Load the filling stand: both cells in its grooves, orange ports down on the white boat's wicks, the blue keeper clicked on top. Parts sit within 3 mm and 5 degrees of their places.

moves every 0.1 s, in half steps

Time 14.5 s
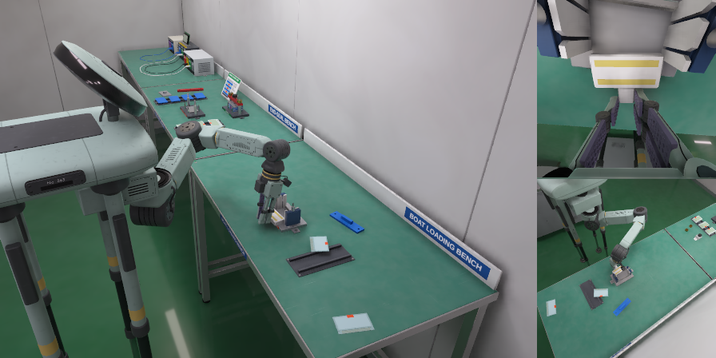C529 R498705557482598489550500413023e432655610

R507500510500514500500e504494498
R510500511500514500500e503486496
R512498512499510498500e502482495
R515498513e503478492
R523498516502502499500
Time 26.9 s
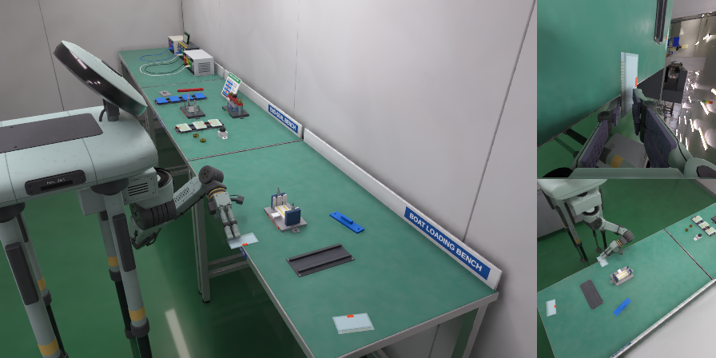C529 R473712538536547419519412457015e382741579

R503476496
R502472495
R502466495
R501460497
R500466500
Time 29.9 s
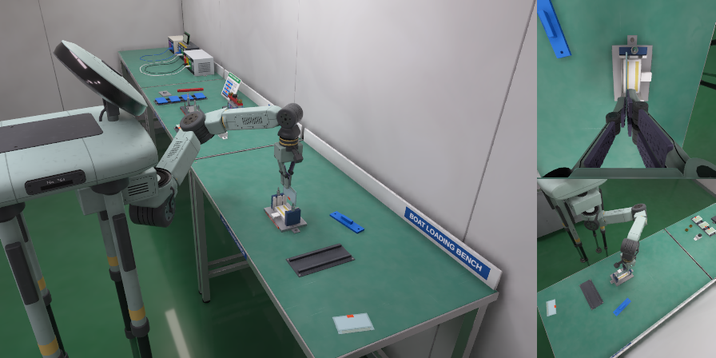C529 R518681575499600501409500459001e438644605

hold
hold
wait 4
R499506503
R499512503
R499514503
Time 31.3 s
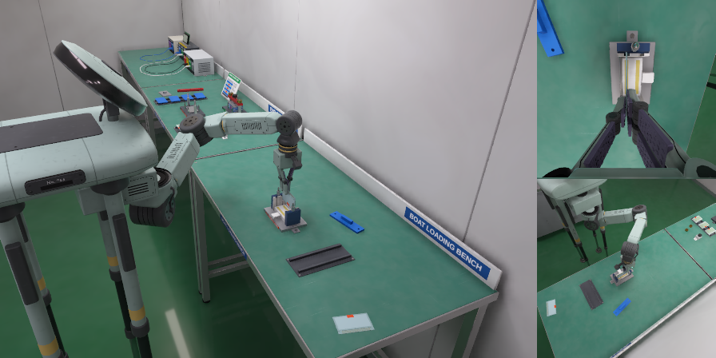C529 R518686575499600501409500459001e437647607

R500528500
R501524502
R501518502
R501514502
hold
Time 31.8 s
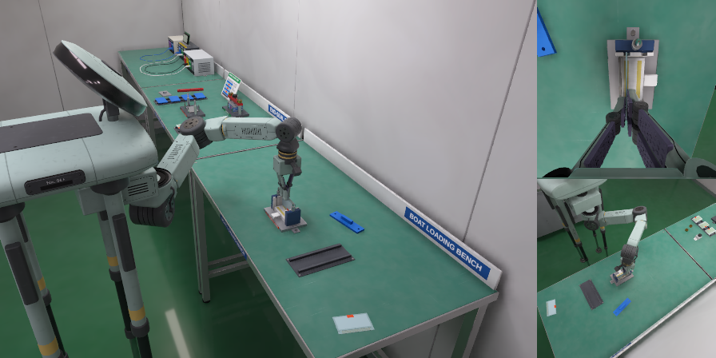C529 R518693575499600501409500459001e436650608

hold
R500502500502500499510
R500502500502500499507
hold
R500496500
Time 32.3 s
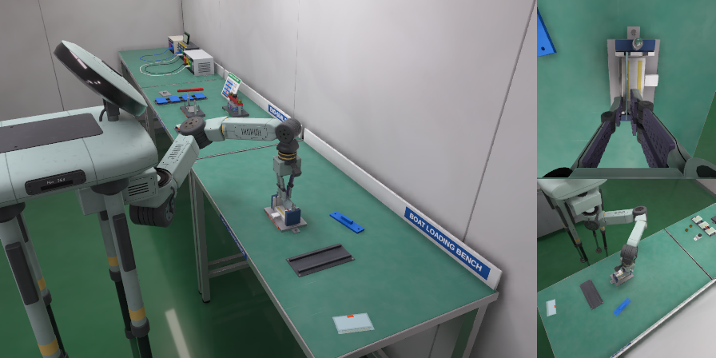C529 R518693575500600502409500459013e436650608

R500484500
R502472499500500500504
R503452492500502500500
R506438480501508497500
R518452445504524489500
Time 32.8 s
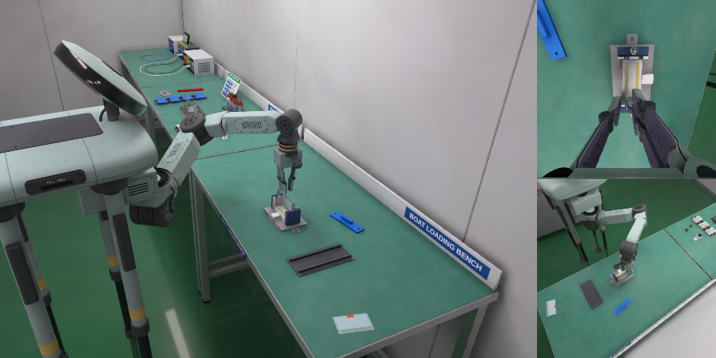C529 R518683573501600502408501461017e438645606

R530482409507538481500
R540500387510546478500
R542506377509550476500
R540512378506550480500
R540516378505550482500
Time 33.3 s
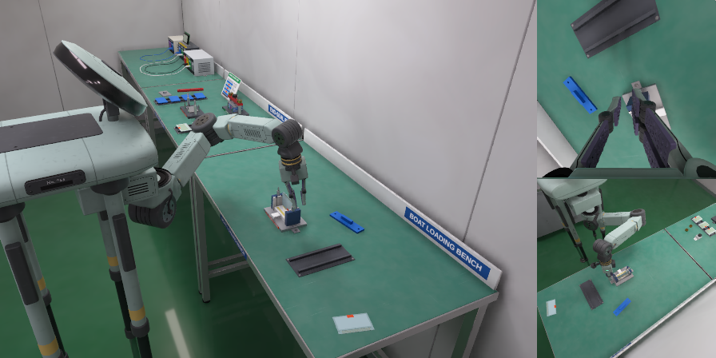C529 R528682543521598505402521503017e451644600

R540520378504550485500
R540522373505552487500
R539524376505550491500
R539524376505550496500
R539524376505550502500
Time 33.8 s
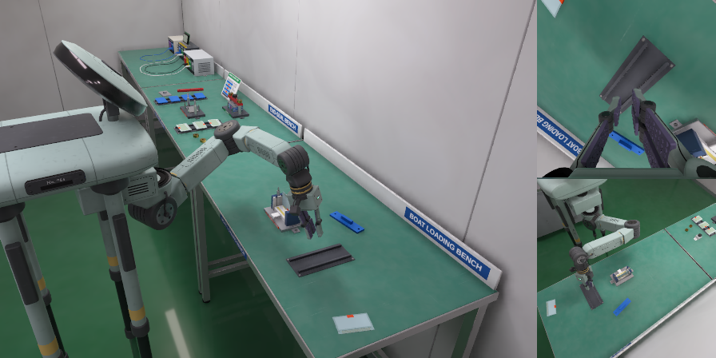C529 R539688509531595497417528548017e472645586

R538526378507548506500
R539528376508550507500
R539528376510550511500
R537530381511548515500
R535530382510548517500
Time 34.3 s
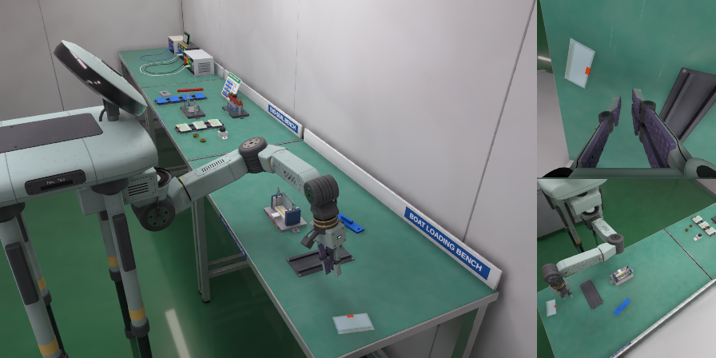C529 R549695475519598494446516583017e494649557

R534530389510546517500
R532528394510544517500
R527524412509536514500
R520518435507528510500
R515514457505518506500
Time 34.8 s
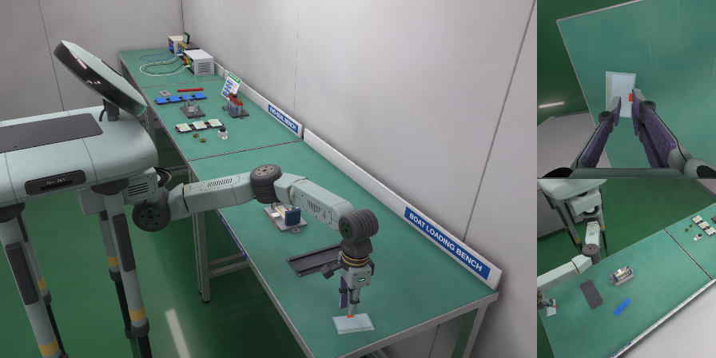C529 R556701450502600499479502598017e502654523

R510508475503510505500
R507504490501506502500
R502502499
hold
hold
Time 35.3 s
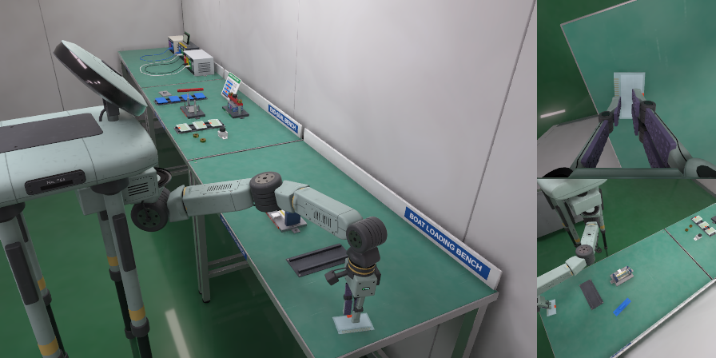C529 R557702446500600500484500599017e502656516

hold
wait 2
R498506501
R495514503
R491522504
R491526504
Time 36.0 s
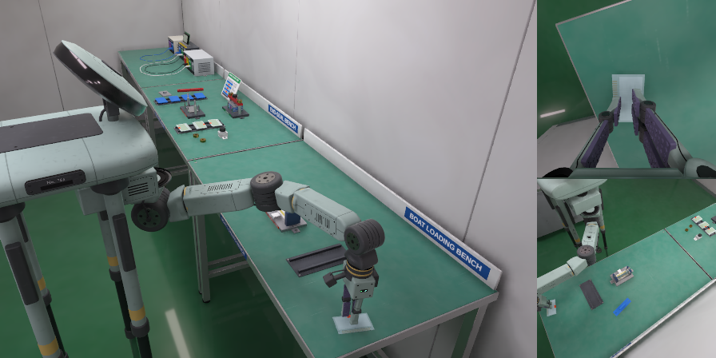C529 R556704447500600500484500599017e502657518

R495524503
R498518501
R498512501
R500510500
R500506500
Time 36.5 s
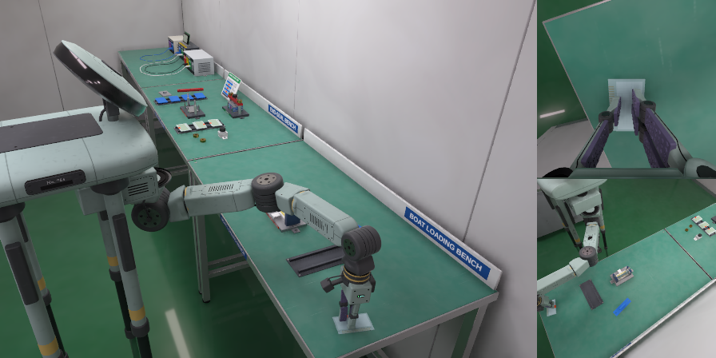C529 R555709447500600500484500599017e503659520

hold
hold
R490506507500488500500
R478506515500476500500
R461506525501460502500
R447506534501446502500
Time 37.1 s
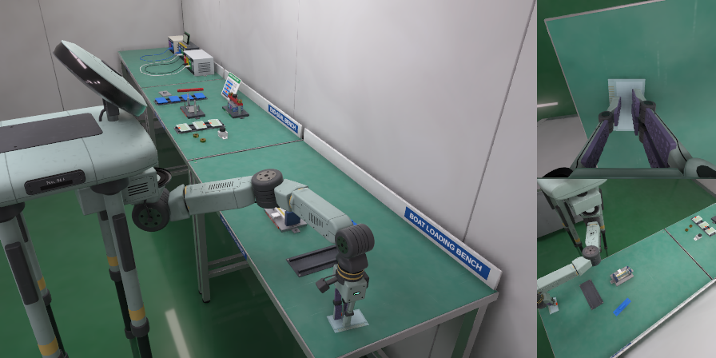C529 R552709449500600500472500596017e503658526

R439506540500438500500
R438506542501434502500e490496569
R436506543499434503500
R435506541499434503500
R434506542501432502500
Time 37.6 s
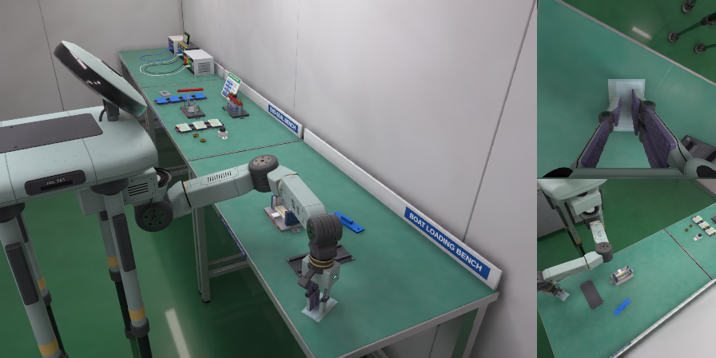C529 R534709461501600499420501560017e499655545

R435506541501434502500
R436506543501434502500
R438506542501434502500
R441506549501434502500
R449506557501436502500
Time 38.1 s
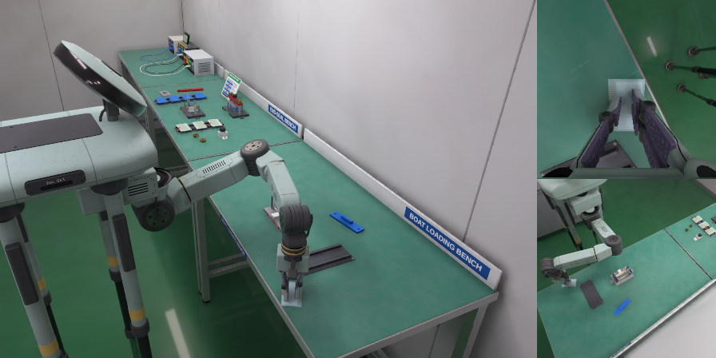C529 R517709473501600500400501502017e492648560

R459506563501440502500
R466506569501442502500
R471506571501444502500e464518565
R471506571501444502500e462524566
R471506571501444502500
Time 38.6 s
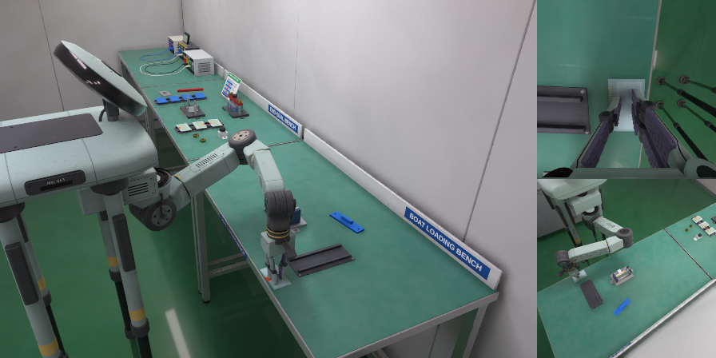C529 R509709489501600500411500455017e481648577

R471506571501444502500
R471506571501444502500
R470506569501444502500
R469506570501444502500e434500553
R469506570503446501500e440526555
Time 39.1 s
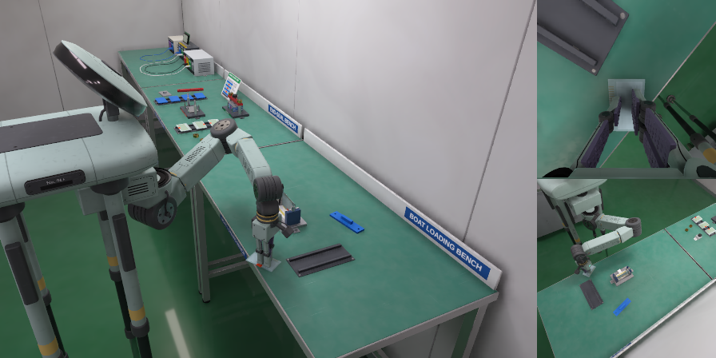C529 R501709509500600499450499414017e465645593

R468504573503446501500e435524550
R467504571501446502500
R467504571501446502500
R467504571503446501500
R467504571503446501500
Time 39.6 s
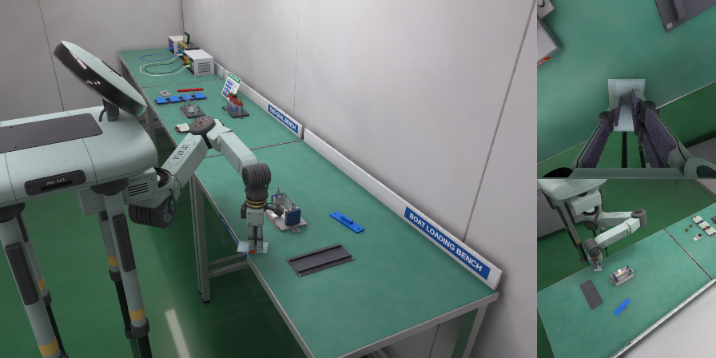C529 R492709528500600500497500400017e444647604

R468504568500448500500
R472504562500452500500
R474504558501456502500
R479504545501466502500
R486504526501480502500
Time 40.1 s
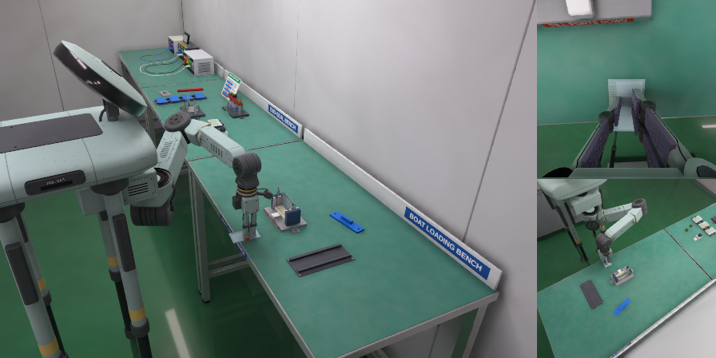C529 R485709544500600499538499407017e422646609

R493504512501490502500
R498504505
hold
hold
hold
R492504497
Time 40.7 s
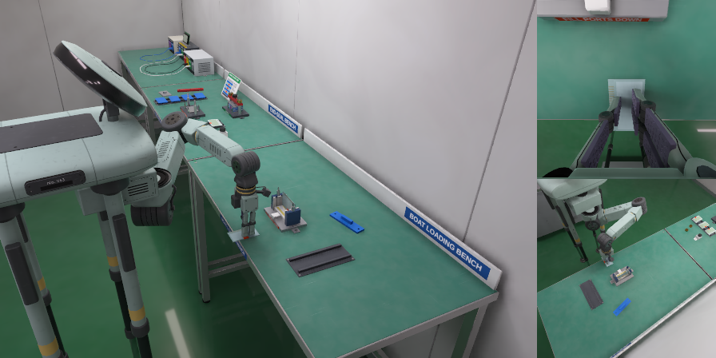C529 R484709545500600500542500409017e420646609

R486504493
R483504492
R484504494
R489504496
hold
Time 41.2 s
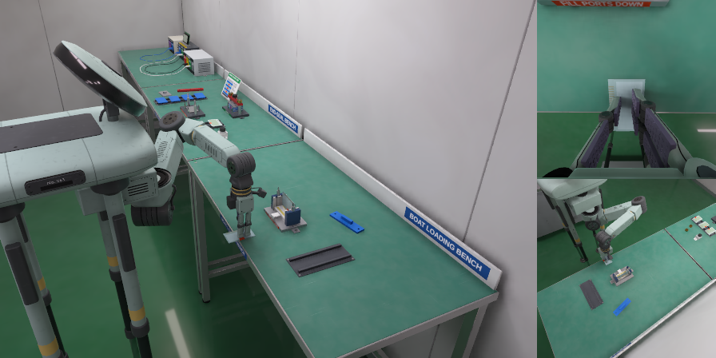C529 R481709544500600500542500409017e418645609

R500494500e503504501
R498482501497500499500
R494470505489500494500
R486466509474500488500
R481478516460500481500
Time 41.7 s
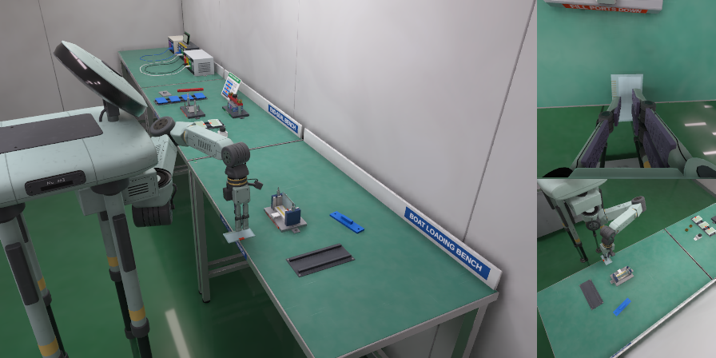C529 R479703545506599486541485410017e409651611

R474494521449500475508
R471504523442500474500
R470506521441500473500
R470512521443500473500
R473516522446500474500
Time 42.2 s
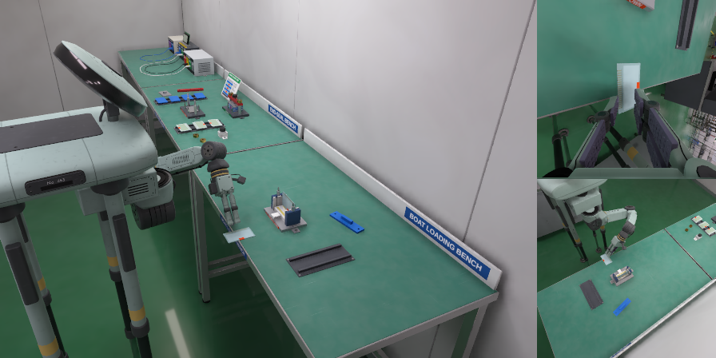C529 R471705551529573438531432434025e375696603

R476516520450500477500
R479514516458500482500e472612425
R485510509473502489500e487572449
R492508506484502494500
R497504504494500496500
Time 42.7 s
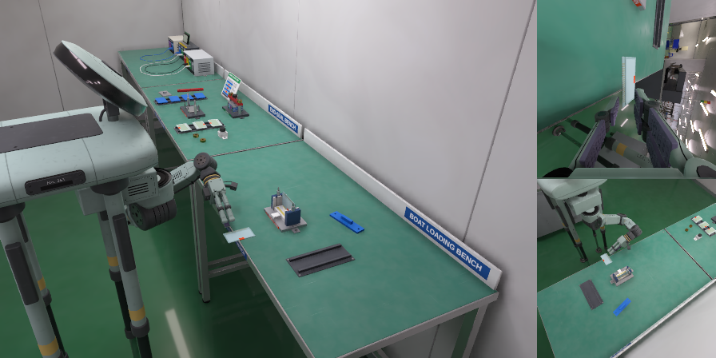C529 R466707554537547420520412457025e367722586

R498502501
R500500500501500502500
R500500500
hold
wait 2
R502504495
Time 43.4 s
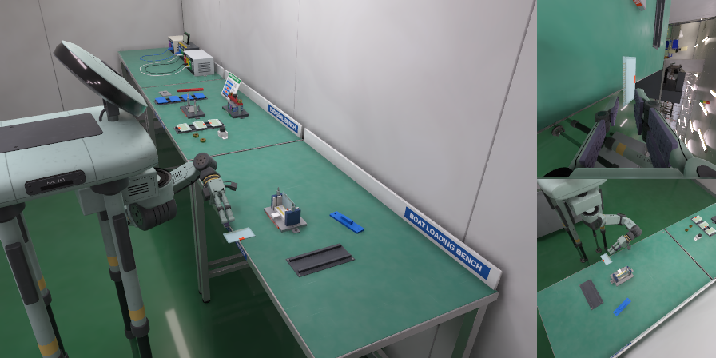C529 R466707554537547420520412457025e366722586

R505510487
R507514477
R508518474
R509516476
R508512479
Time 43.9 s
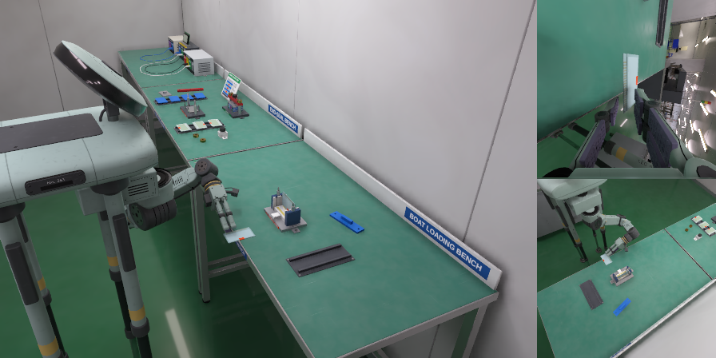C529 R468711549537547420520412457025e367725584

R507510486
R506506489
R504504494
R501500497500500500475
R501492497
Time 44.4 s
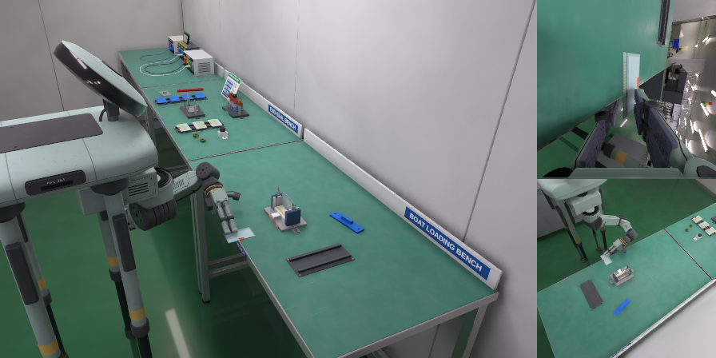C529 R469713546537547420520412457025e368726584

R503482496
R503476496
R502472495
R502464495
R501460497
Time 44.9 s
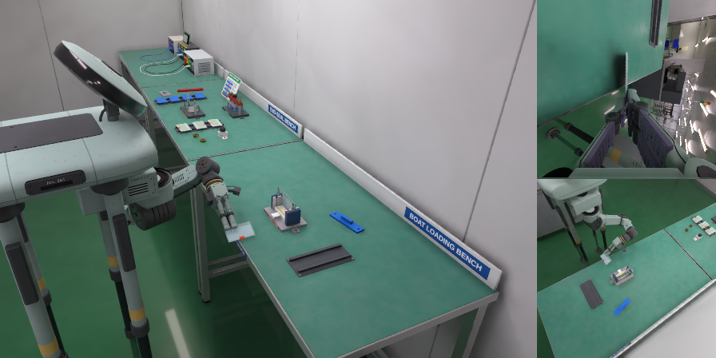C529 R470705545537547420520412457002e369722588

R500468500
R500478500
R500488500
hold
hold
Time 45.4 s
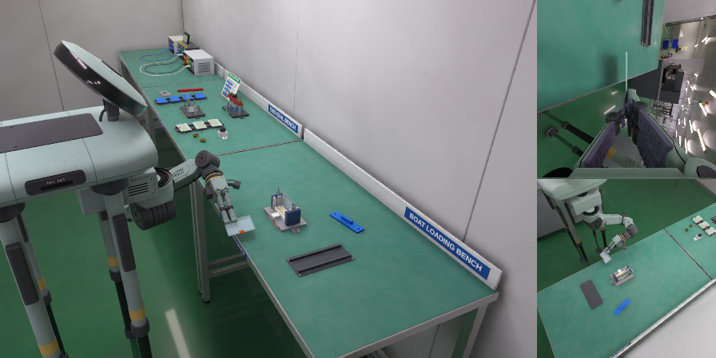C529 R470700545537547420520412457001e370718591

hold
R506492504505506497500
R516482510511514495500
R529466520523528492500
R541450527532540489500
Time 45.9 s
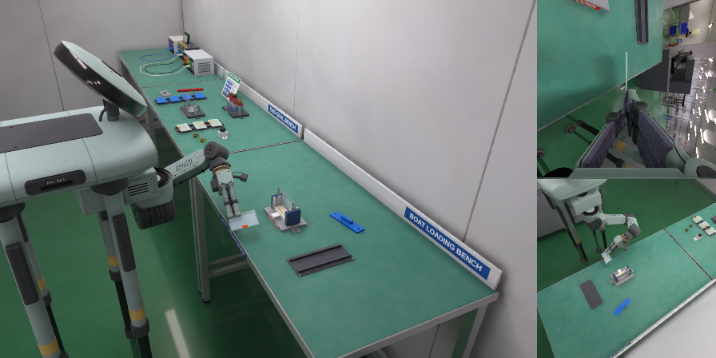C529 R474695548527556422508418444001e379711600

R553436533540550486500
R559428536545558483500
R562432537547560482500
R563442539549560482500
R563456541549560482500e578334497
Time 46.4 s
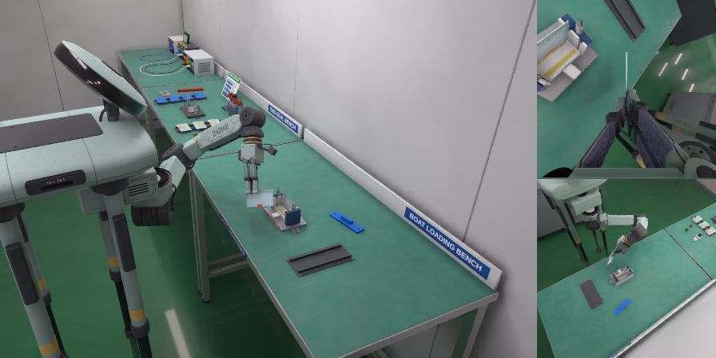C529 R491677558500584445458450424001e416679615

R564468543550562483500e543306478
R563480545551560483500e540340463
R564490547551558481500e547392463
R564496547549558482500e547434469
R555504543543554484500
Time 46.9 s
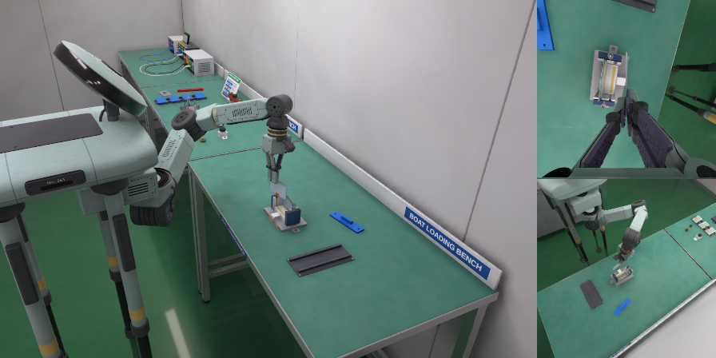C529 R509672569496599490415491447001e430642606

R538524529531536490500
R519544518517518494500
R507542510
R500528504501502497500
R498516501
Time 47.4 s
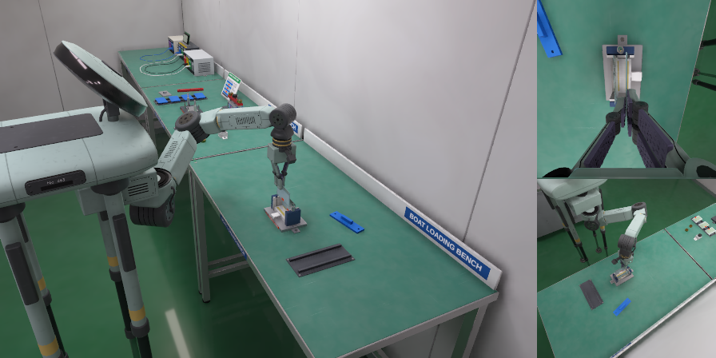C529 R513680572500600501409500459001e434644606

R498506501500500500500
hold
hold
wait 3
R500506500
R500514500
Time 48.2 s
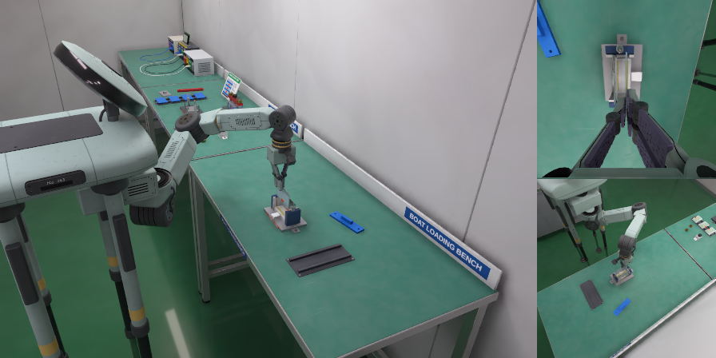C529 R512682572499600502409500459001e433644607

R501518502
R501520502
R500526500
R500532500
R500532500
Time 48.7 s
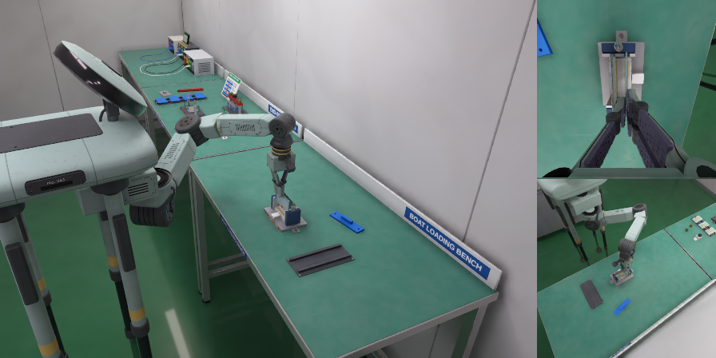C529 R512688573499600501409500458001e433648608

R500528500
R500524500
R500518500
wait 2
R500502500
hold
